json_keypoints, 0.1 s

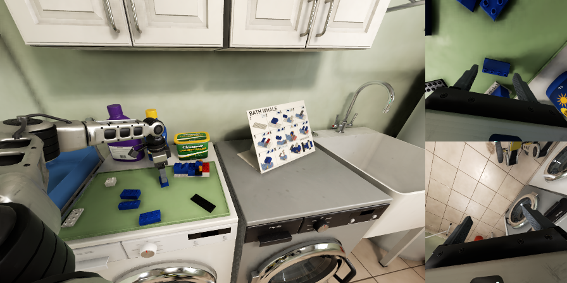R 279 -292 1087, 0 0 -100, 0 100 0, 110. L 397 519 906, 0 0 -100, 47 88 0, 76. Base. Head 36 29. Camera 114 54 1331, 71 52 -48, 59 -81 0
{"right": {"points": [278.5, -292.1, 1207.5, 278.4, -357.1, 1087.4, 278.7, -227.1, 1087.5]}, "left": {"points": [397.1, 519.6, 1025.9, 419.7, 561.8, 905.8, 374.4, 477.2, 905.9]}, "base": [0.0, 0.0, 0.000], "head": [0.628, 0.499]}

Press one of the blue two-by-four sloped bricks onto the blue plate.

{"left": {"points": [396.9, 519.6, 1025.9, 419.6, 561.9, 905.9, 374.5, 477.1, 905.9]}, "head": [0.627, 0.499]}
